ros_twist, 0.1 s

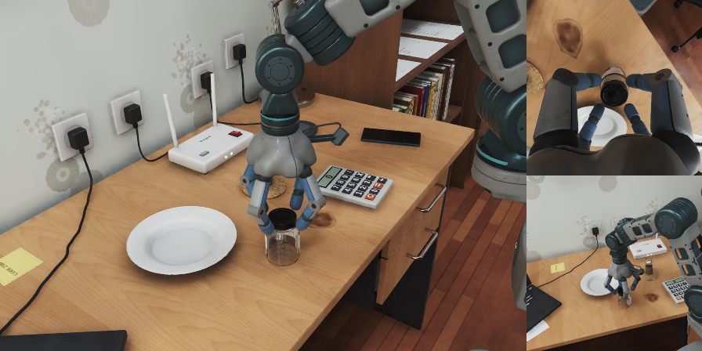R 516 257 94, 0 0 -100, 0 100 0, 62, tips 0 -41 157, 39 0 157, 0 40 157, -39 0 157. Camera 111 835 588, 52 -68 -51, -80 -59 -3

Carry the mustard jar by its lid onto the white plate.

twist: {linear: {x: 0.001, y: 0.001, z: -0.008}, angular: {x: 0.00, y: 0.00, z: 0.00}}
gripper: {position: 0.054}
thumb: {thumb_x: 0.000, thumb_y: 0.034, thumb_z: -0.006}
index: {index_x: -0.056, index_y: 0.000, index_z: -0.014}
middle: {middle_x: 0.000, middle_y: -0.056, middle_z: -0.014}
ring: {ring_x: 0.058, ring_y: 0.000, ring_z: -0.014}
